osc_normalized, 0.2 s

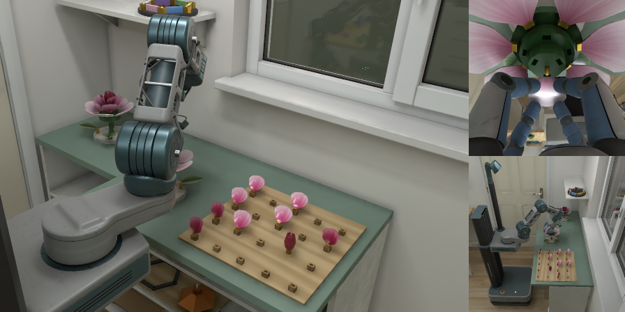R 428 189 134, -50 0 -86, -62 -70 36, 34, tips 0 -26 157, 26 0 158, 0 27 158, -27 0 158. Base. Camera -369 -664 771, 73 51 -47, 59 -81 4

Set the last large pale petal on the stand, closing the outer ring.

[-0.002, 0.001, -0.013, -0.001, -0.009, 0.004, 0.75, 0.000, 0.000, 0.000, 0.000, 0.000, 0.000, 0.000, 0.000, 0.000, 0.000, 0.000, 0.000, 0.000, 0.000, 0.000]
